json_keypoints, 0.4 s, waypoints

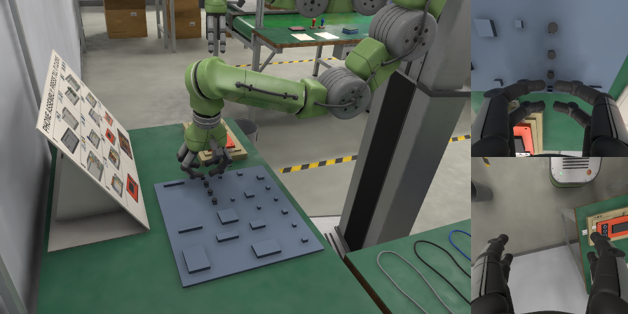R 472 -241 213, 0 0 -100, 0 100 0, 126, tips 18 -74 147, 18 74 147, -18 74 147, -18 -74 147. L 528 223 27, 3 -13 -99, 97 24 0, 11, tips 18 14 130, 18 -13 131, -18 -14 131, -18 14 130. Camera 558 938 537, -12 -83 -54, -99 12 5
{"right": {"points": [471.8, -240.5, 333.1, 471.6, -313.6, 213.1, 471.6, -167.5, 213.1], "thumb": [18.4, -73.8, 146.7], "index": [18.4, 73.6, 146.7], "middle": [-18.4, 73.7, 146.7], "ring": [-18.4, -73.7, 146.7]}, "left": {"points": [524.1, 238.7, 145.6, 542.9, 227.0, 26.7, 512.9, 219.4, 26.7], "thumb": [18.5, 13.7, 130.4], "index": [18.4, -13.3, 130.7], "middle": [-18.4, -13.6, 130.8], "ring": [-18.4, 13.6, 130.5]}}

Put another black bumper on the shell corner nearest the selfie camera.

{"right": {"points": [471.9, -241.0, 332.9, 471.7, -313.9, 212.9, 471.7, -167.8, 213.0]}, "left": {"points": [524.7, 242.5, 141.0, 542.9, 232.0, 21.9, 512.6, 224.6, 21.9], "thumb": [18.5, 14.3, 130.8], "index": [18.4, -13.1, 130.8], "middle": [-18.4, -13.5, 130.9], "ring": [-18.4, 13.5, 130.5]}}
